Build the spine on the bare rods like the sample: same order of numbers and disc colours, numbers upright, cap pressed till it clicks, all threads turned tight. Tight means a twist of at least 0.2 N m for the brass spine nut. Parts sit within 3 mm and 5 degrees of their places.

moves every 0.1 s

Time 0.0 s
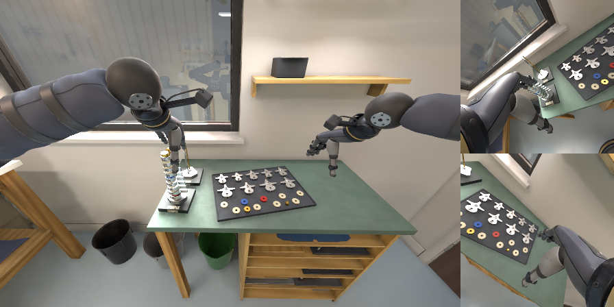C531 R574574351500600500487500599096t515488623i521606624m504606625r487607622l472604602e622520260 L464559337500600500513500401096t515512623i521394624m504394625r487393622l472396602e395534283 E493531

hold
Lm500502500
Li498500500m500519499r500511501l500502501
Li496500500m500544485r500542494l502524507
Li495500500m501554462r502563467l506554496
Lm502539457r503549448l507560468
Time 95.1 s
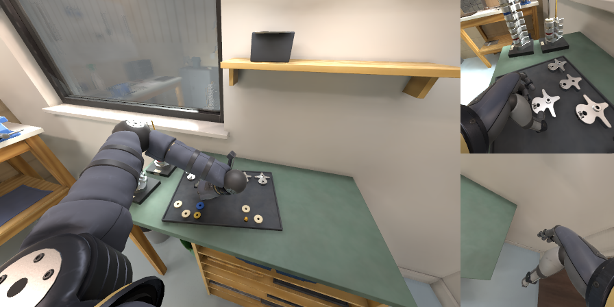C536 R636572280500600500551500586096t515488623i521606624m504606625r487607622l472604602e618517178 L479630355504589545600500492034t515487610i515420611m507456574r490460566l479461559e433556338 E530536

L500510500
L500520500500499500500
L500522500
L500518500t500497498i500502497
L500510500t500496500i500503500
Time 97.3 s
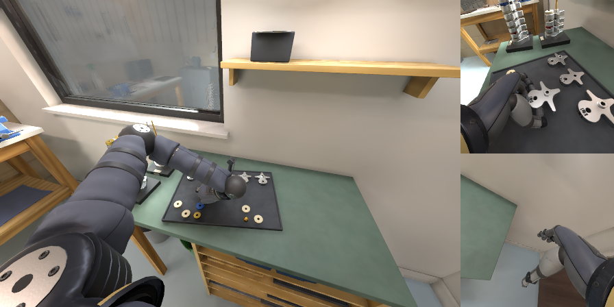C536 R636572280500600500551500586096t515488623i521606624m504606625r487607622l472604602e618517178 L479636356503589545600500493025t517480607i516426608m506455563r490458557l478458551e435559338 E530536

L498482502500501500500r500499499
L494480508500502499500
L488475516500503497500
L481467525500504494500
L475460530500505492500
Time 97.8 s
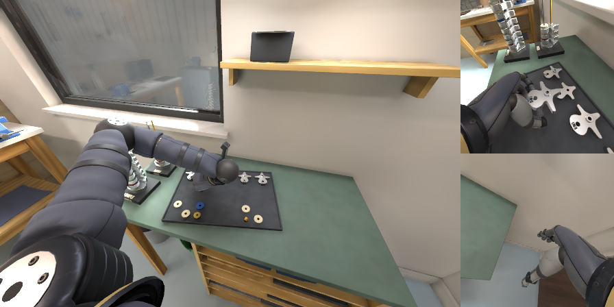C536 R636572280500600500551500586096t515488623i521606624m504606625r487607622l472604602e618517178 L475625361508589545599497489025t517480607i516426608m506455563r490457556l478458551e422552334 E530536

L471455532501506494500
L470452532502506499500
L470451531504505503500e472492480
L469451529505504505500e478491482
L467451528505503505500
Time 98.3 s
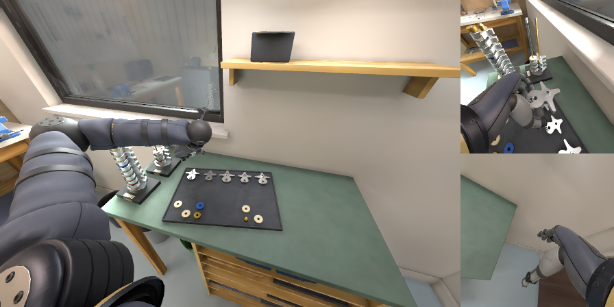C536 R636572280500600500551500586096t515488623i521606624m504606625r487607622l472604602e618517178 L458597380516587547597495478025t517480607i516426608m506455563r490457556l478458551e403547321 E530536

L465451526504502505500
L462453525502502503500
L458458524502502502500
L451466523
L445475521
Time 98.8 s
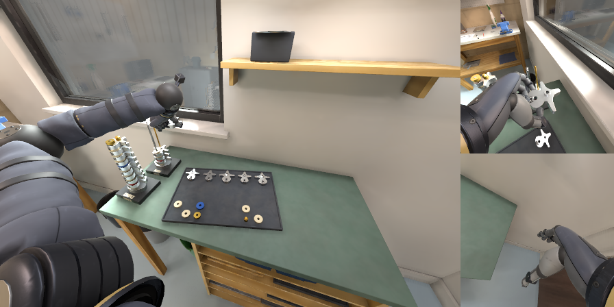C536 R636572280500600500551500586096t515488623i521606624m504606625r487607622l472604602e618517178 L436573394513586550597500474025t517480607i516426608m506455563r490457556l478458551e393549313 E530536

L444486518
L448493515
L460498510
L474500506
L487500503
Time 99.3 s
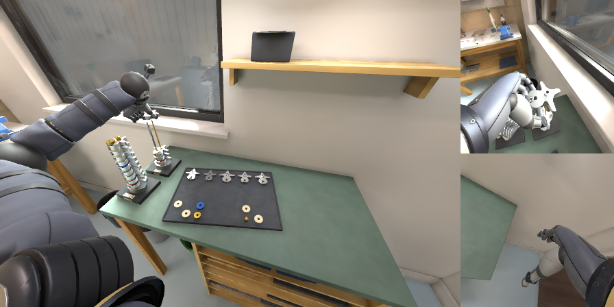C536 R636571280500600500551500586096t515488623i521606624m504606625r487607622l472604602e618517178 L411569401513586550597500474025t517480607i516426608m506455563r490457556l478458551e387555306 E530536

L496500501
L500500500
L500500500
hold
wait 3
L501499499500501500500
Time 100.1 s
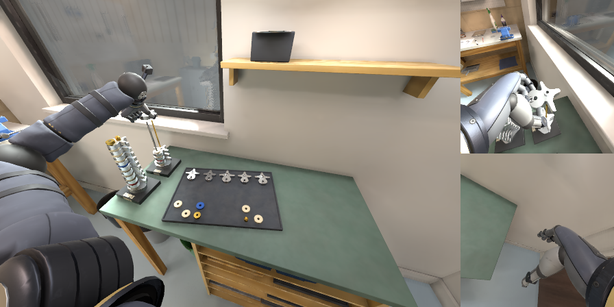C536 R636572280500600500551500586096t515488623i521606624m504606625r487607622l472604602e618517178 L410569401513585550597501474025t517480607i516426608m506455563r490457556l478458551e387555306 E530536

hold
hold
hold
L501504499500501499500
L501509499
L500510500
